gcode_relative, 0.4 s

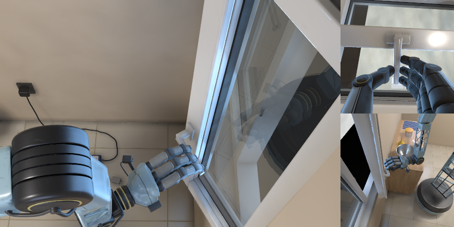R 723 -318 1169, 97 -26 1, -1 0 100, 10, tips 0 -18 175, 30 15 178, 0 15 177, -30 15 177. Camera 350 -566 2271, 35 31 -88, 71 -71 4

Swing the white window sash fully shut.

G91 G1 X24.6 Y-2.4 Z0.0 A0.1 B0.1 C-5.0 S0.0
